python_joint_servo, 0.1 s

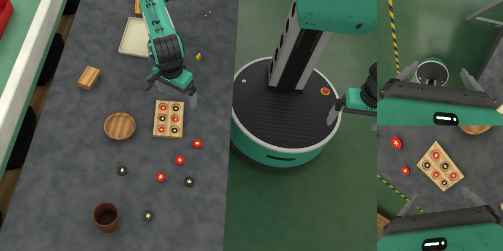R joints 40 75 -25 101 91 -105 50, 499 -512 90, -1 17 -99, -48 -86 -14, 110. L joints 90 7 -64 79 84 -115 71, 602 -33 213, 0 0 -100, 0 -100 0, 110. Torso joints 519. Camera 1225 -471 1129, -51 0 -86, -10 99 7
right.servo_j([0.699, 1.314, -0.432, 1.769, 1.591, -1.831, 0.867])
right.gripper.move(0.110)
left.servo_j([1.569, 0.117, -1.118, 1.376, 1.473, -2.014, 1.236])
left.gripper.move(0.110)
torso.move(0.519)

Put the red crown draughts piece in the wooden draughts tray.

right.servo_j([0.844, 1.238, -0.615, 1.721, 1.534, -1.800, 0.962])
